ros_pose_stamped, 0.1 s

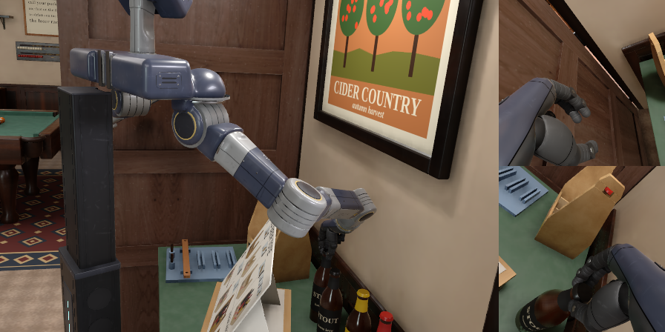R 477 -282 221, 3 6 -100, 42 90 7, 16, tips 16 32 123, 23 63 125, 5 64 124, -9 40 59, -21 40 54. L 423 358 443, 0 -1 -100, -100 0 0, 31, tips 15 -24 125, 24 -70 125, 7 -70 125, -10 -40 66, -22 -39 59. Base. Camera -406 -1053 788, 58 77 -27, 81 -59 6
right_pose: {position: {x: 0.4775, y: -0.2819, z: 0.2206}, orientation: {x: 0.218, y: 0.975, z: 0.033, w: 0.008}}
right_gripper: {position: 0.0161}
right_thumb: {thumb_x: 0.0157, thumb_y: 0.0324, thumb_z: 0.1232}
right_index: {index_x: 0.0231, index_y: 0.0629, index_z: 0.1251}
right_middle: {middle_x: 0.0049, middle_y: 0.0640, middle_z: 0.1242}
right_ring: {ring_x: -0.0095, ring_y: 0.0400, ring_z: 0.0594}
right_little: {little_x: -0.0211, little_y: 0.0397, little_z: 0.0538}
left_pose: {position: {x: 0.4225, y: 0.3582, z: 0.4432}, orientation: {x: 0.708, y: -0.706, z: 0.003, w: 0.002}}
left_gripper: {position: 0.0313}
left_thumb: {thumb_x: 0.0148, thumb_y: -0.0237, thumb_z: 0.1246}
left_index: {index_x: 0.0236, index_y: -0.0700, index_z: 0.1253}
left_middle: {middle_x: 0.0067, middle_y: -0.0699, middle_z: 0.1248}
left_ring: {ring_x: -0.0099, ring_y: -0.0404, ring_z: 0.0660}
left_little: {little_x: -0.0215, little_y: -0.0387, little_z: 0.0594}
base: {forward: 0.0000, left: 0.0000, turn_left: 0.000}

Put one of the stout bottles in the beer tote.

right_pose: {position: {x: 0.4778, y: -0.2828, z: 0.2226}, orientation: {x: 0.218, y: 0.975, z: 0.033, w: 0.008}}
right_gripper: {position: 0.0014}
right_thumb: {thumb_x: 0.0197, thumb_y: 0.0697, thumb_z: 0.1037}
right_index: {index_x: 0.0202, index_y: 0.0412, index_z: 0.1165}
right_middle: {middle_x: 0.0051, middle_y: 0.0446, middle_z: 0.1148}
right_ring: {ring_x: -0.0095, ring_y: 0.0410, ring_z: 0.0574}
right_little: {little_x: -0.0211, little_y: 0.0406, little_z: 0.0518}
left_pose: {position: {x: 0.4227, y: 0.3582, z: 0.4430}, orientation: {x: 0.708, y: -0.706, z: 0.003, w: 0.003}}
left_gripper: {position: 0.0310}
left_thumb: {thumb_x: 0.0147, thumb_y: -0.0239, thumb_z: 0.1246}
left_middle: {middle_x: 0.0066, middle_y: -0.0690, middle_z: 0.1250}
left_ring: {ring_x: -0.0099, ring_y: -0.0405, ring_z: 0.0661}
left_little: {little_x: -0.0213, little_y: -0.0387, little_z: 0.0594}
base: {forward: -0.0001, left: 0.0000, turn_left: 0.000}
